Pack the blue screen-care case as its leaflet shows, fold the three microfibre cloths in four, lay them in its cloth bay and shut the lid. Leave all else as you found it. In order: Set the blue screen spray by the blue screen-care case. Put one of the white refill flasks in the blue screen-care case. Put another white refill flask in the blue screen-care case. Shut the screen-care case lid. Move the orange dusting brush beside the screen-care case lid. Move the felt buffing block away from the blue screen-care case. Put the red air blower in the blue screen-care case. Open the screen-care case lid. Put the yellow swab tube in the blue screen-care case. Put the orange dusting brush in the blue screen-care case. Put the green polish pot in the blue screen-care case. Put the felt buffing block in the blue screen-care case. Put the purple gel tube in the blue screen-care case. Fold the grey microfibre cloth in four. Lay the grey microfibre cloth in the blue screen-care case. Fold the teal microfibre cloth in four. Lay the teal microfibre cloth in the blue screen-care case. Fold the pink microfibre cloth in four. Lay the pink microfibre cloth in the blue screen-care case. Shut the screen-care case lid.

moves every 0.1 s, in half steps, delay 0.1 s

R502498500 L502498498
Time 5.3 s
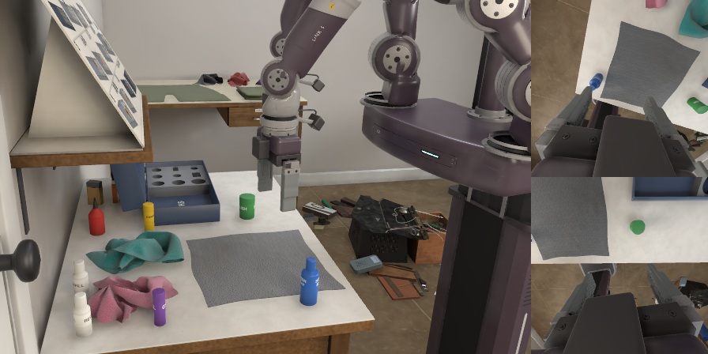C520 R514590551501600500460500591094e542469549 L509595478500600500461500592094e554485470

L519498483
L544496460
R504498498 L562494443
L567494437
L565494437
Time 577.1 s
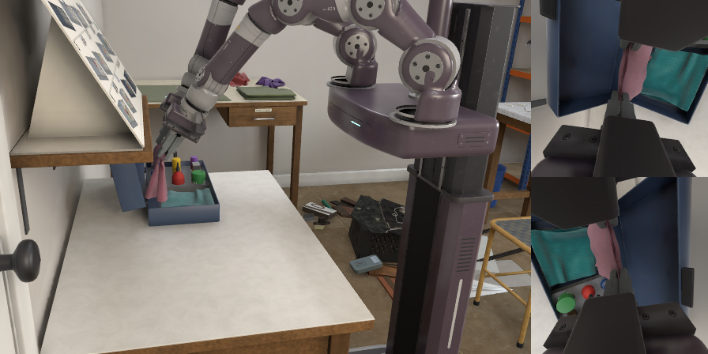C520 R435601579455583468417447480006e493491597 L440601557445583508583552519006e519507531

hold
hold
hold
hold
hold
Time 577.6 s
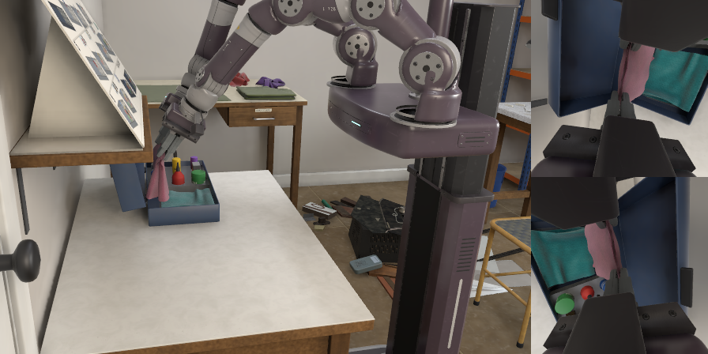C520 R435601579454583468417447481006e493491597 L440601557445583508583553519006e519507531

hold
hold
hold
hold
hold
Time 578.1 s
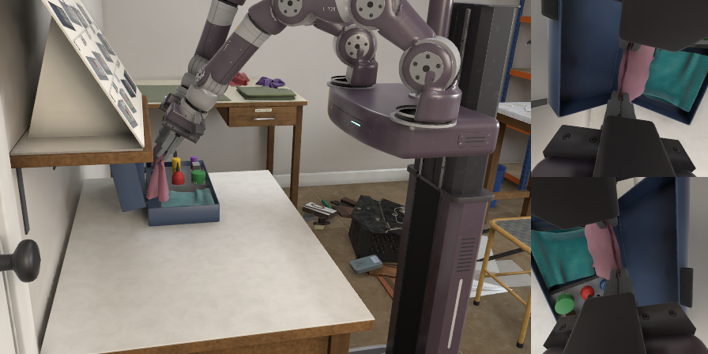C520 R435601579454583468417447481006e493491597 L440601557445583508583553519006e519507531

hold
hold
hold
hold
R495502495500500502500 L493504491498498502500
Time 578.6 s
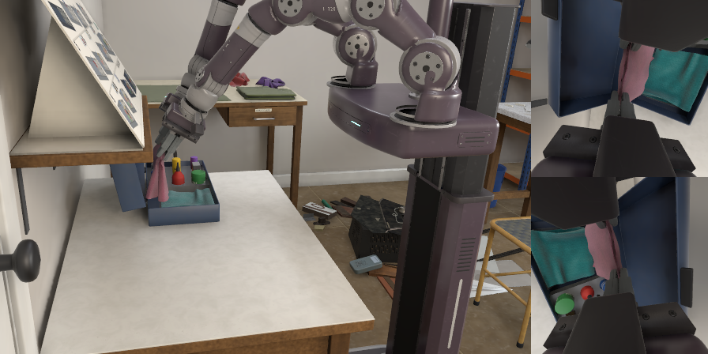C520 R434601579454583468417447481006e493491597 L440601557445583508583553519006e519507531

R485508492499500504500 L484510486497498504500
R479512489 L480514485497500504500
R479510489499502504500 L480514485497500504500
R483512492 L484514486497500504500
R489514494 L489516489
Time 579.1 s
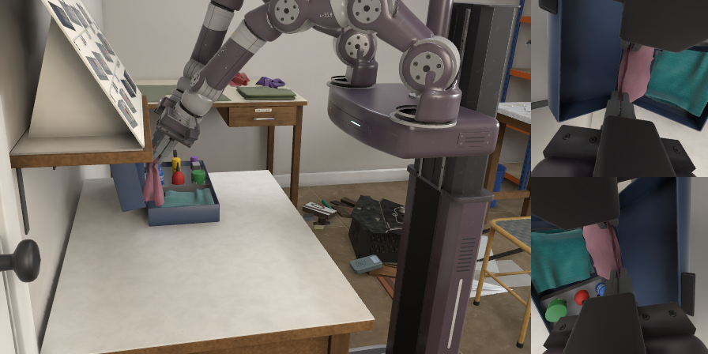C520 R430604578453582468419445481006e491495596 L436604556443582508581555520006e517511530

R495516495 L497518492
R500518498502500500500 L501520494498500498500
R508520501503500496490 L509522495499500494500
R516520502503502492500 L519520496501500492500
R526518503504502488500 L526520499501500490500
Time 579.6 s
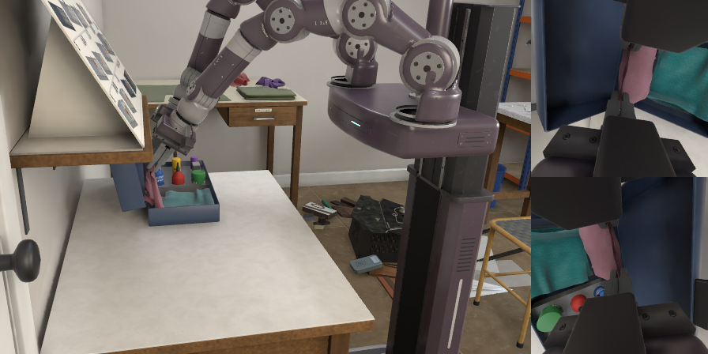C520 R429609577453582468418446480005e488500596 L434609555444583507582554519006e515515530

R532516504504502486500 L532520500502500486500
R533516506504500486500 L536520501502500486500
R535518507504500484500 L536520501502500486500
R535520507504502484500 L536522503502500484500
R536522505506502485500 L536524503502500482500
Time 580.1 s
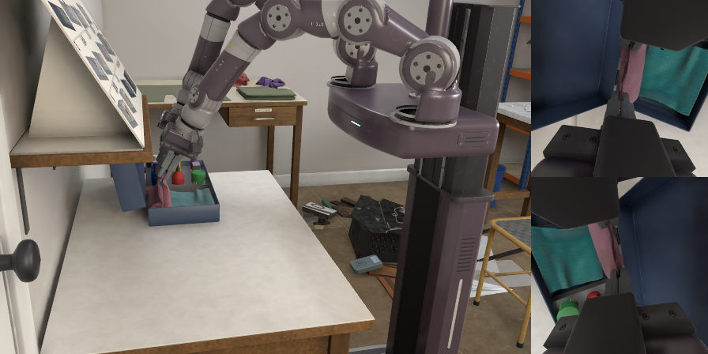C520 R436614579463588470413456479005e488501596 L441614557453588510587544521006e513514532

R536524505506500485500 L538524501502500482500
R536524505504500482500 L538524501502500482500
R537524507504500482500 L538526503502502482500
R537524507506502483500 L536526503504502482500
R537524507506502483500 L536526503504500482500
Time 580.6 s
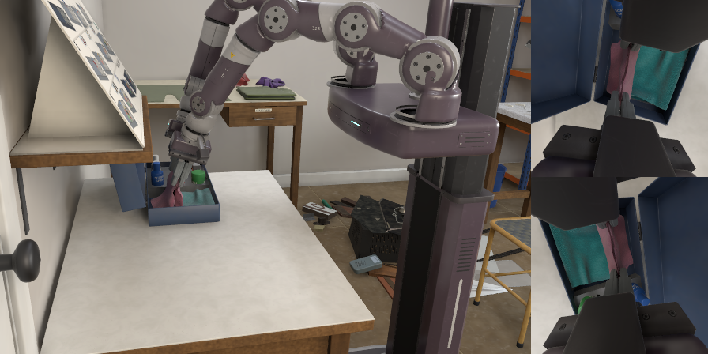C520 R444621581476593473407470478005e487503596 L449620559467593513593530522006e512515532

R538524505504500482500 L536526501502500484500
R536522505504500482500 L534524501502500484500
R532522504504500484500 L532522500502500482500
R530520504506500485500 L530520502504500482500
R530520504506502485500 L528520502504502484500
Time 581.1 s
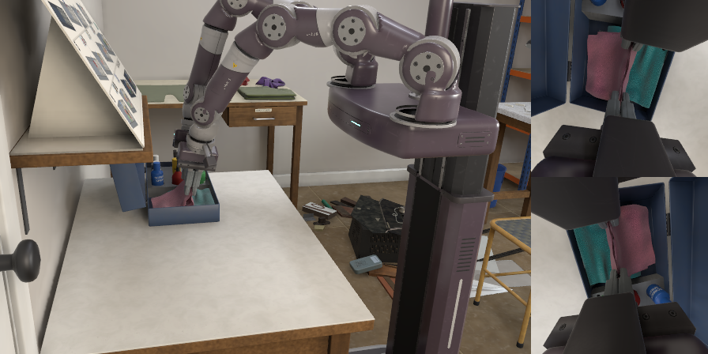C520 R452627583490597476404484477005e485507596 L457627560480597516596516523006e511519533

R528518504504502484500 L528520500502502484500
R530518504504500484500 L530520500502500484500
R529518506506500485500 L530520502504500484500
R527516506506500485500 L528518502504502484500
R518510502 L518512498502502488500
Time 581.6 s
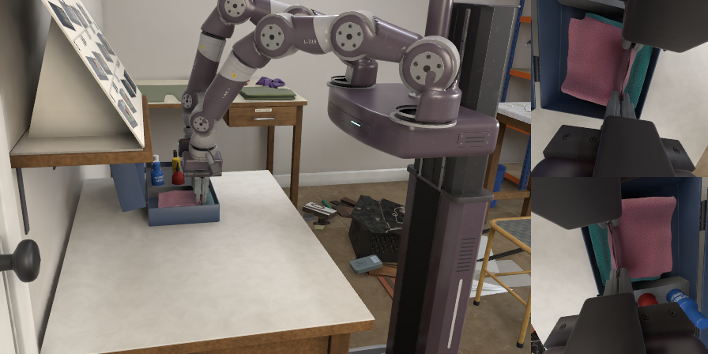C520 R459633584503598480403498477005e484511596 L464632562494598519597502523006e510524532

R508502499503500496500
hold
L507498495500500500500
hold
hold
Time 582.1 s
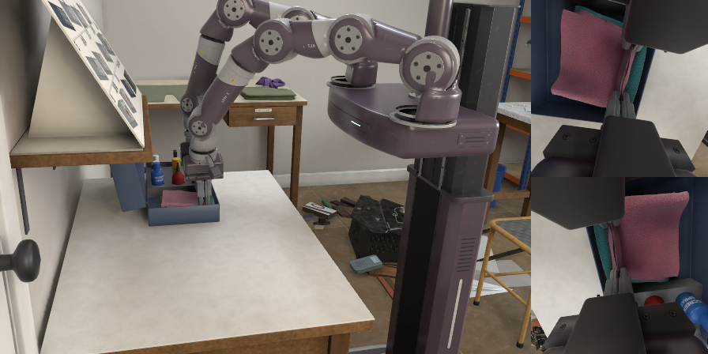C520 R460634585507598481403503477005e483513595 L466634562498598520597497523006e510526532

hold
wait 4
R504498499500502500513 L503500496500502500512
hold
hold
hold
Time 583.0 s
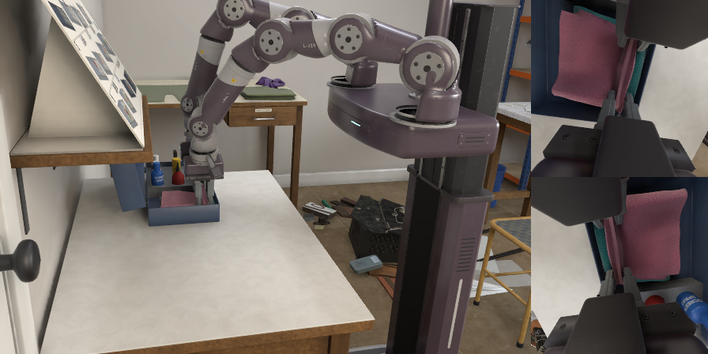C520 R461634585507598481403503477018e483513596 L466634562498598520597497523018e510526532

R502498498
hold
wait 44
R502496498502500500503 L504498499500500500503
R506496499 L506496499
R510494499 L510492499500500500497
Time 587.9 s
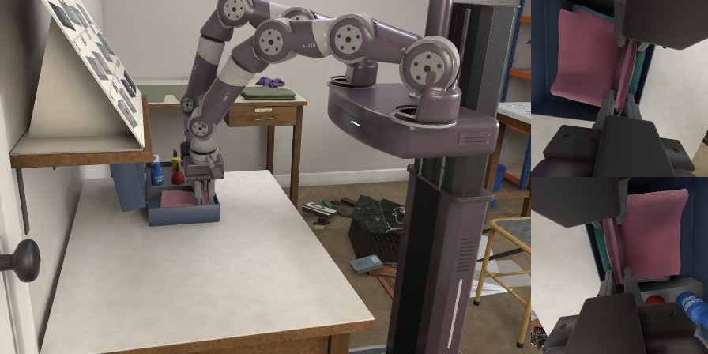C520 R461634585507598481403503478021e483513595 L466634562498598520597497522021e510526532

R512486502500500500497 L512486502
R512476504 L514478502
R514468502 L516468502
R514460500500500500506 L514458502500500500506
R512450500 L510450499
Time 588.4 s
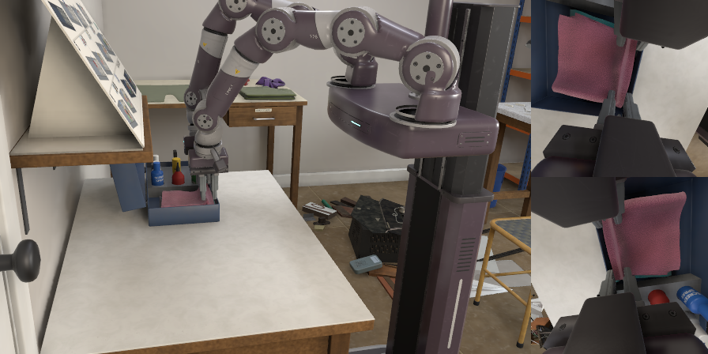C520 R463629585507598481403503478018e485508596 L469629563498598520597497523018e511521533

R510444501500500500506 L508444497500498500509
R507448505497500508500 L515450476496496503500
R505454509494498517506 L524462453491492509505
R505458511495498524500 L530466439490490511500
R506460513495500524505 L531466435490488513505
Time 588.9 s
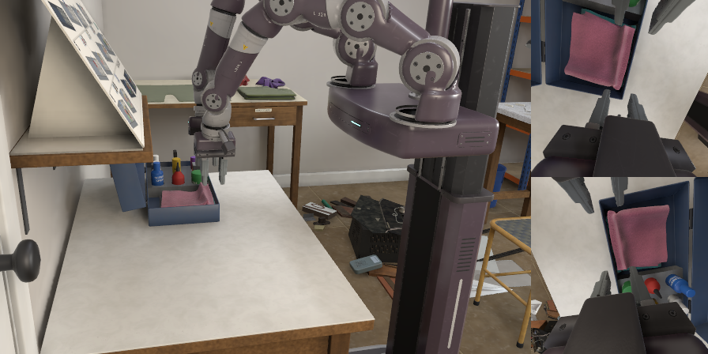C520 R465616587499598479403494477036e490496598 L473617556493598516596502527034e515506531

R503462510497502522500 L531470435490488513500
R499466510499506522503 L531472433488488513504
R497472510501508522500 L533474432491486507500
R495476509503512521503 L536476428494484501503
R493478507506514519500 L538480424496480497500
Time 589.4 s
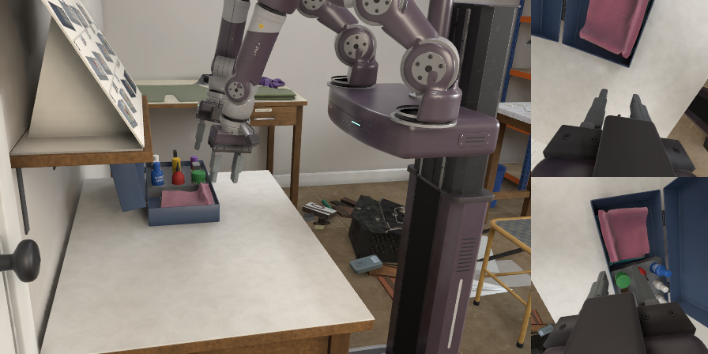C520 R464608590479595478405475482047e497486601 L481609539482598507592514537046e521492525

R493480507506514519504 L541482423499478496504
R493478507506514519500 L541484423499478496500
R493478509506516519503 L541486423499478494503
R493478509506516519500 L541486421499478494500
R493478509506516519503 L543486421499478494504
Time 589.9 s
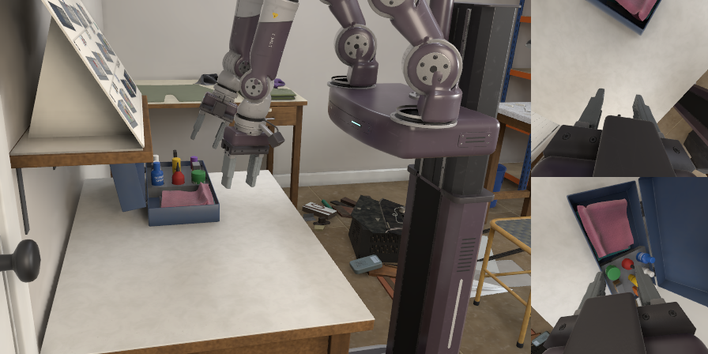C520 R462603592460591487409459493054e506484599 L491605520485599503584511554053e525484514

R493476509508516517500 L541484421499478494500
R493476509508514517503 L541484421499478494503
R493478509506514519500 L543486421499478496500
R495478509504514519500 L540488425499480496500
R497484508502510512500 L527490449499486496500
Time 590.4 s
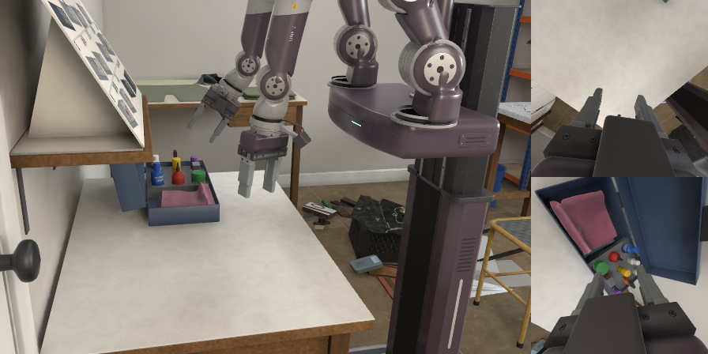C520 R460597595445583497417445502060e513483596 L501601500489599500572508569060e529479502

hold
L503500494
Re458488496
hold
hold
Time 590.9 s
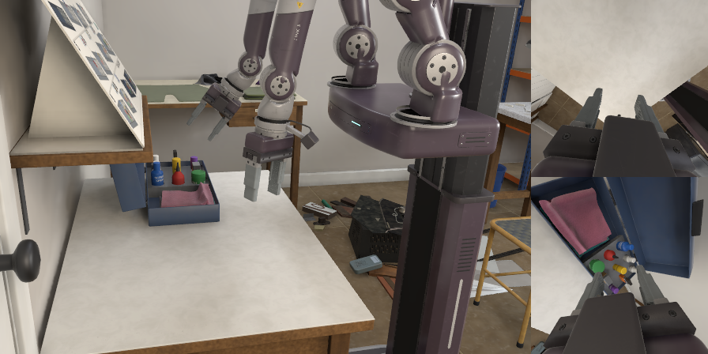C520 R459596595442581500419442504060e515483595 L503601495490600499569507572060e531478498

hold
hold
L502498500
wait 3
R505506493493510493500
R508514487485520488500
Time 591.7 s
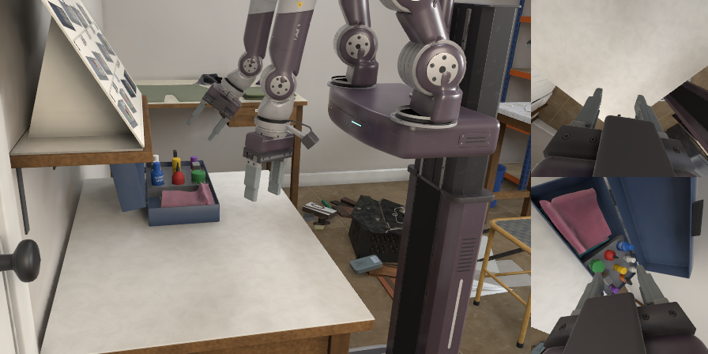C520 R459596595442582500418442505060e515483595 L503601495490600499569507572060e531477498

R506516483483524488500
R508516483484524486500
R508518483482524485500
R508518485484526486500
R508516485486526486500
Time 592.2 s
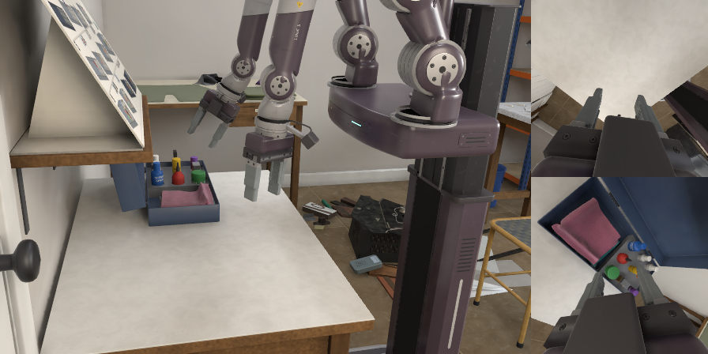C520 R461601591453588498416456532060e512484593 L503601495490600499569507572060e531478498

R508516483486526486500
R508516483486526486500
R508516485488526486500
R508516485488526486500
R508518483488526484500
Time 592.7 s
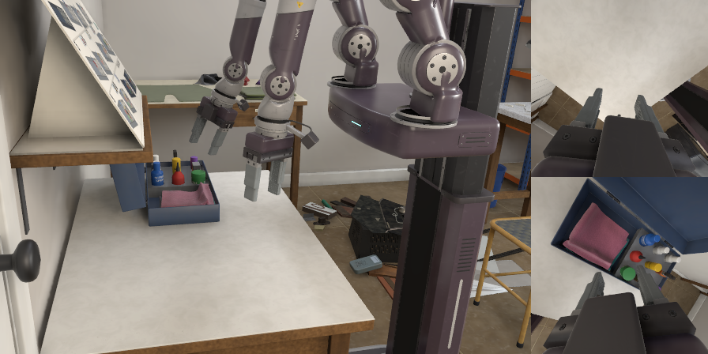C520 R462606587465593498422472556060e509487591 L503601495490600499569507572060e531477498

R508516483490526485500
R508516485492528485500e475510489 Le502500500
R508516483492528485500
R508518483494528485500
R508518483494528487500
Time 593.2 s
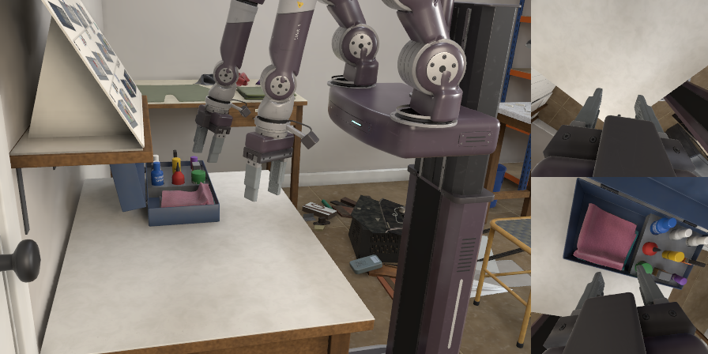C520 R464611583478597497436488576060e504489588 L503601495490600499569507572060e531478498

R508516483496528487500
R508516483496528485500
R508516483498528486500
R508518483498528486500
R508516485500530486500
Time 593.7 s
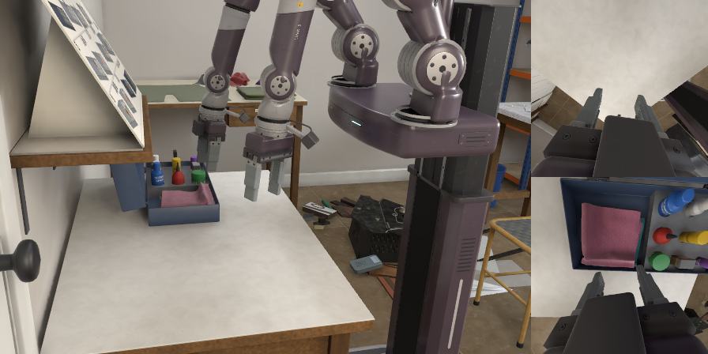C520 R466616579490599499457497590060e500494585 L503601495490600499569507572060e531478498

R508516485500530486500
R508520485500526488500
R502536482499516492500
R498552482500506498500
R497554490
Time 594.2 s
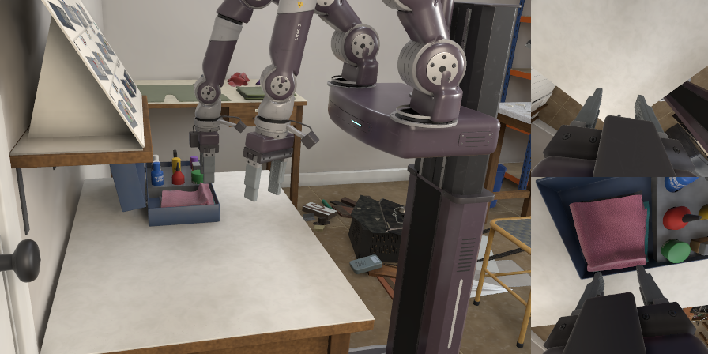C520 R467623574500600500477500597060e496501581 L503601495490600499569507572060e531478498

R497548496
R496538499
R496530499
R498522500
R498514500
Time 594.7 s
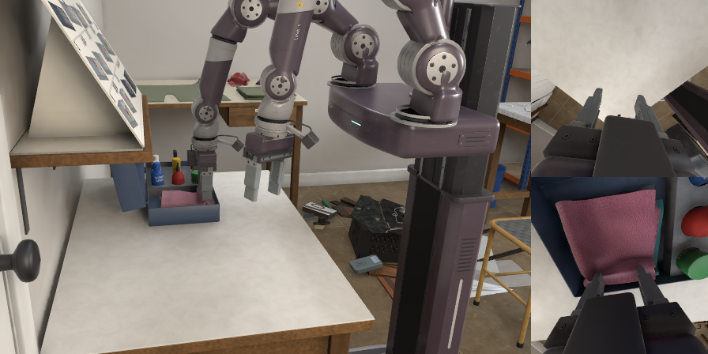C520 R465635573500600500477500597060e492512579 L503601495490600499569507572060e531478498

R500506500
hold
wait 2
R502486500
R502472500
R502456500
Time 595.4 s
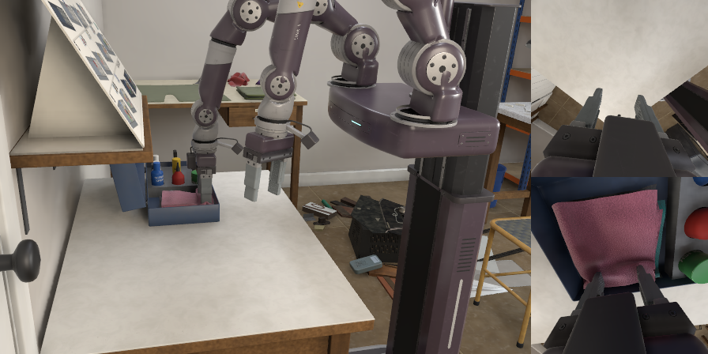C520 R465635573500600500477500597060e491513579 L503601495490600499569507572060e531478498

R502442500
R504432501
R502426500500500500504
R495420505
R487418510499500504505
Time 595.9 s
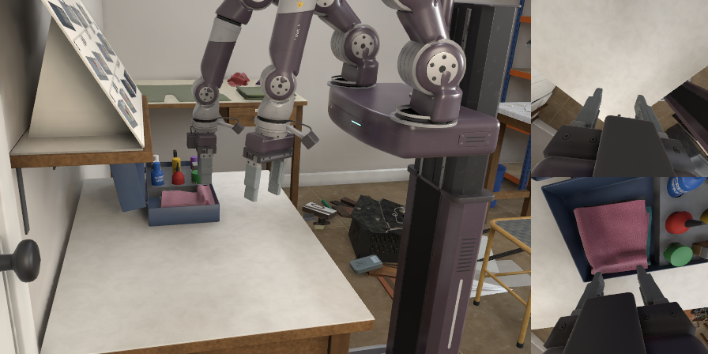C520 R465620573499600500477500597063e496500580 L503601495490600499569507572060e531478498

R475420519499500506500
R473430525499500508500
R482458518
R493484507500500502500
hold
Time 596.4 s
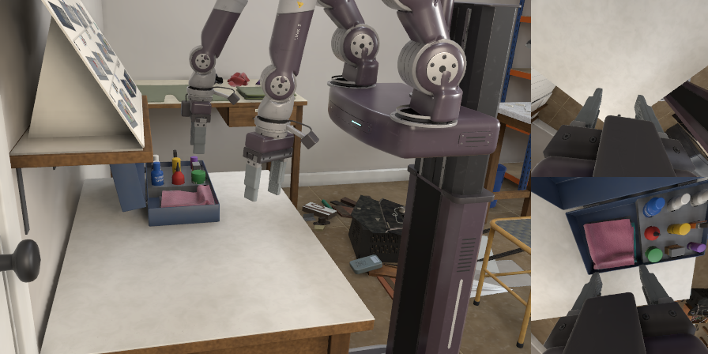C520 R460602578494600499477500597068e502487585 L503601495490600499569507572060e531478498

hold
hold
hold
R504498499
hold
hold
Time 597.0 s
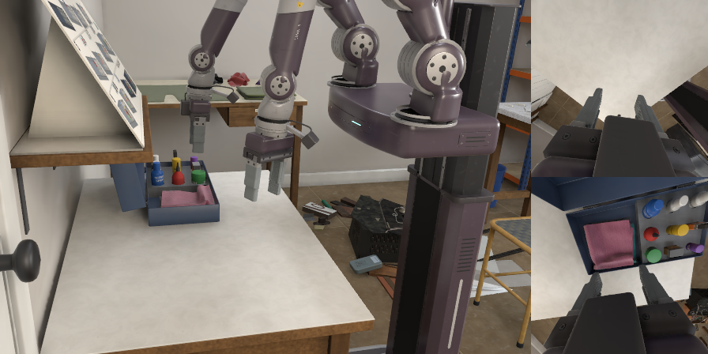C520 R459602577494600499477500597068e502487585 L503601495490600499569507572060e531478498

hold
R502500500
hold
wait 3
R481474510499500506506
R459448521497500510512
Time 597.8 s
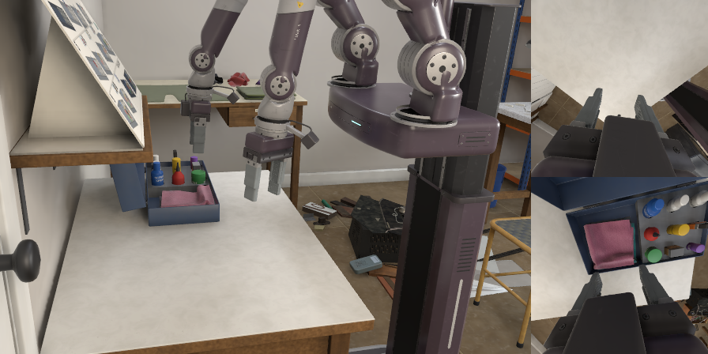C520 R460602577494600499477500597068e502487585 L503601495490600499569507572060e531478498

R450438526496500512500
R448440525496500512505
R446444523498500512500
R445448519499500510500
R446454515499500508500
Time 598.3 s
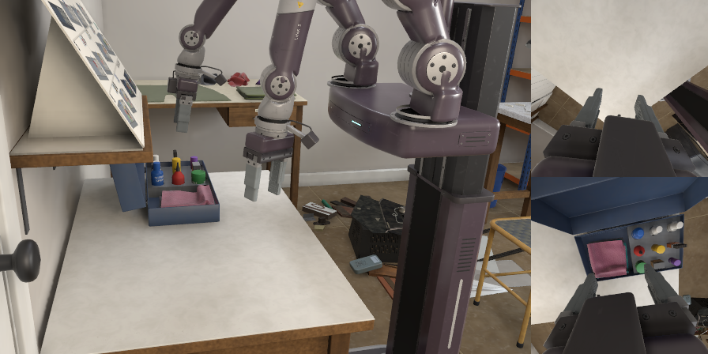C520 R447588583484599496477500597085e505482590 L503601495490600499569507572060e531478498

R444458511499500508503
R442460510499500508500
R444464509499500508500
R447472507499500506500
R449480501499500506500
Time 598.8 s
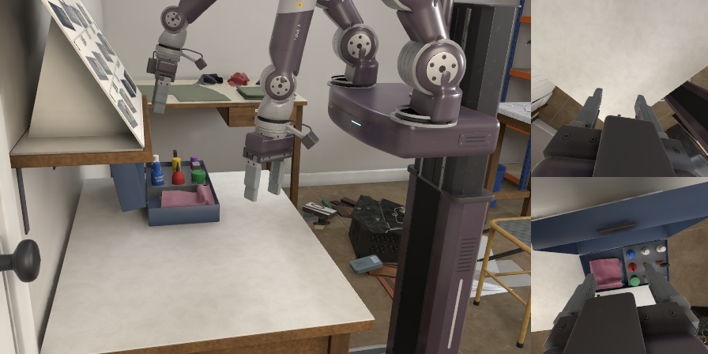C520 R431578586478597495477500597088e502483592 L503601495490600499569507572060e531478498

R454492496
R461502493
R463506491
R467508492
R480504495
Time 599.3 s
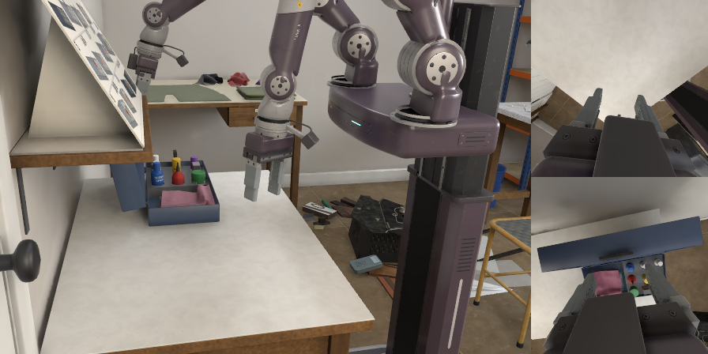C520 R419576586476597495477500597088e495490592 L503601495490600499569507572060e531478498

hold
hold
hold
R502498498
hold
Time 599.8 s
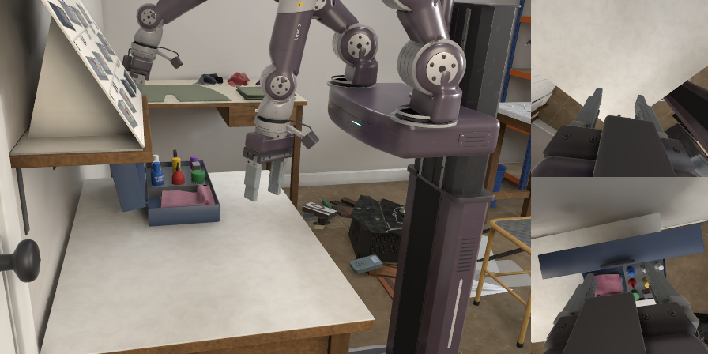C520 R416577585476597494477500597088e494493591 L503601495490600499569507572060e531477498

R500498498
hold
hold
hold
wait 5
R500508498
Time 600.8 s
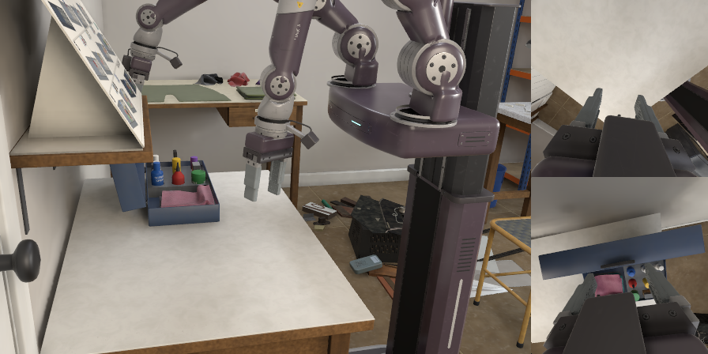C520 R416577585476597494477500597088e494493591 L503601495490600499569507572060e531478498

R499518496
R497522496
R497520496500500500497
R499520496
R498516498500500500497
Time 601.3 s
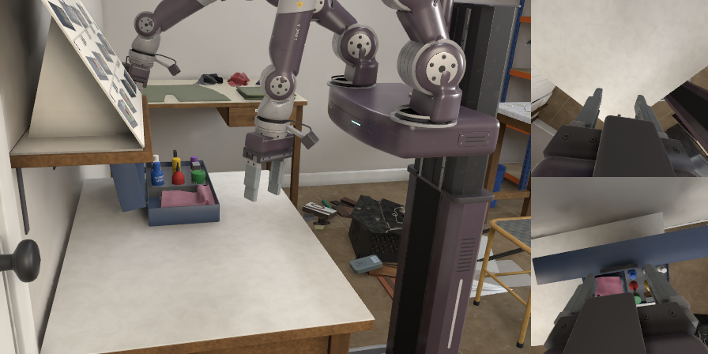C520 R415582584476597494477500597085e492496591 L503601495490600499569507572060e531478498

R498512498
R498512500
hold
R502500500
hold
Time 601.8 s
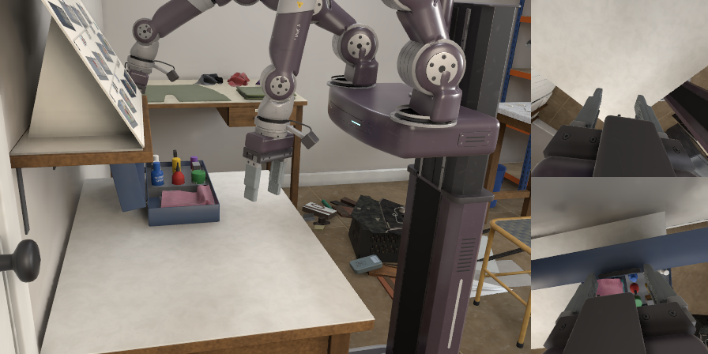C520 R414586584476597494477500597084e490499590 L503601495490600499569507572060e531477498

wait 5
R504496501
hold
hold
hold
R502498500500500500495
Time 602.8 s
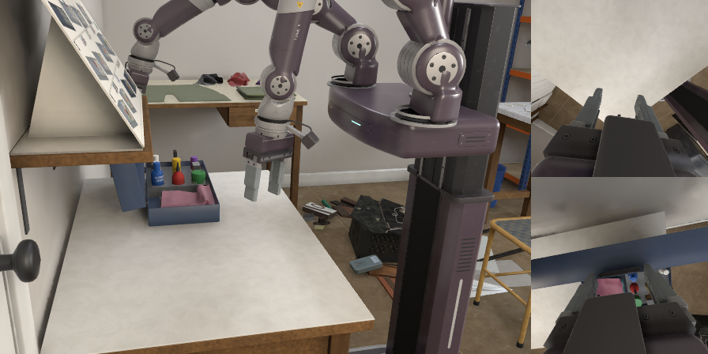C520 R414585584476597494477500597084e490499591 L503601495490600499569507572060e531477498

hold
R502498500500500502495
hold
R504498499500500500495
hold
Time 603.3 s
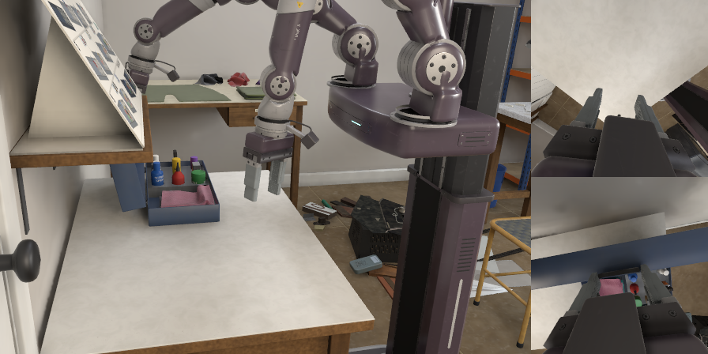C520 R414586584476597494477500597070e491499591 L503601495490600499569507572060e531478498

R502498500500500500495
hold
hold
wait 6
R510496501
R518496502
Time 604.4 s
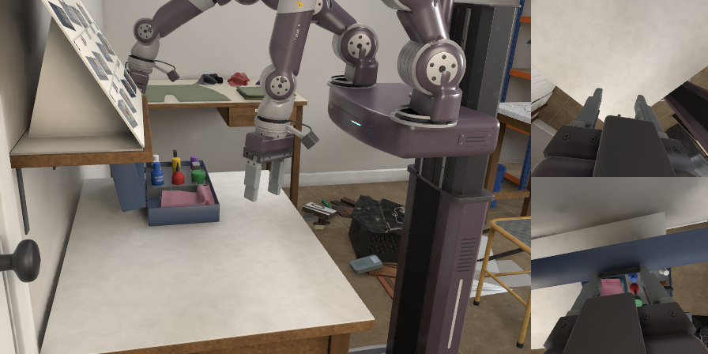C520 R414586584476597494477500597070e490499591 L503601495490600499569507572060e531478498

R524494505500500498500
R527494506
R526494505501500496500
R526496505
R529496506
